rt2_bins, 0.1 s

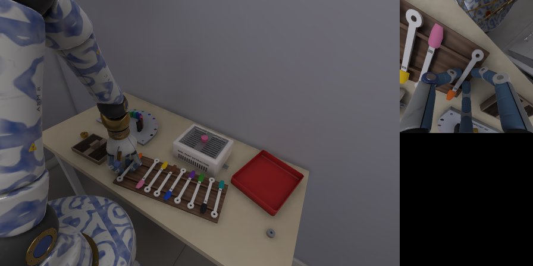R 315 204 776, 0 0 -100, -45 90 0, 22, tips 0 -19 146, 16 10 146, -17 10 146. Base. Camera 150 -260 1323, 57 52 -64, 72 -69 9

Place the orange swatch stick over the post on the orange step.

0 128 128 128 128 128 128 220 128 130 128 127 127 128 129 127 128 128 128 128
